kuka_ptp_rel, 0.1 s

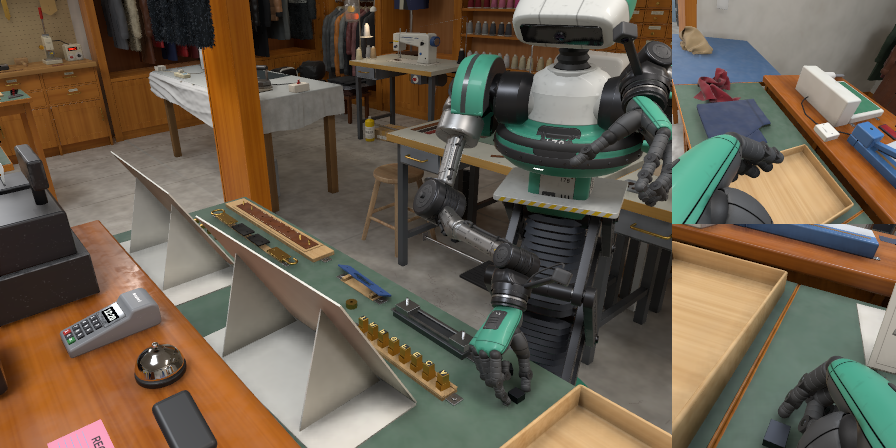R joints 45 4 -53 74 3 -65 86, 602 69 855, 18 40 -90, 92 -40 1, 21, tips 15 22 124, 15 71 125, 6 43 75, -10 40 66, -21 39 60. L joints 87 53 -58 126 -136 96 -49, 527 148 1226, 62 -47 -63, -58 -81 4, 96, tips 15 12 123, 21 -106 124, 4 -106 125, -13 -107 122, -28 -104 102. Torso joints 293. Camera 1339 214 1499, -76 -50 -42, -53 85 -5

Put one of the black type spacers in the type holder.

R: PTP_REL {A1 0.05, A2 -0.06, A3 0.00, A4 -0.17, A5 0.02, A6 0.07, A7 -0.02}
R: GRIP(21.0)
R: SET_thumb({thumb_x 1.2, thumb_y 0.2, thumb_z 0.9})
L: PTP_REL {A1 -0.03, A2 0.00, A3 -0.02, A4 -0.09, A5 -0.02, A6 -0.08, A7 -0.04}
